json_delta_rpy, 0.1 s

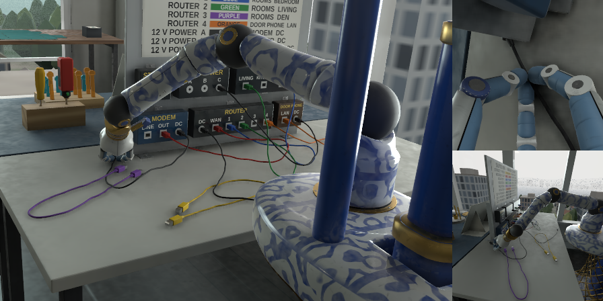R 701 305 815, 69 -14 -71, -70 13 -70, 4, tips 0 -9 147, 10 4 147, -9 3 147. Base. Camera -651 648 1315, 84 -43 -32, -43 -90 7

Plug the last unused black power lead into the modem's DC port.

{"arm": {"position": {"x": 0.1, "y": 1.3, "z": -0.4}, "grip": 0.00, "thumb": {"thumb_x": 0.0, "thumb_y": 1.5, "thumb_z": 0.1}}}
